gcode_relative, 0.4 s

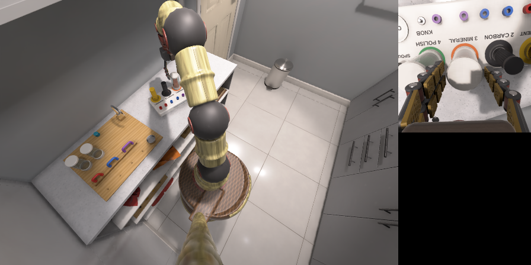R 564 -398 157, -1 -1 -100, 37 93 -1, 67. Base. Camera 12 134 795, 25 -37 -89, -83 -55 0

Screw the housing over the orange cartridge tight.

G91 G1 X0.5 Y-0.1 Z0.2 A0.1 B0.0 C18.7 S66.7
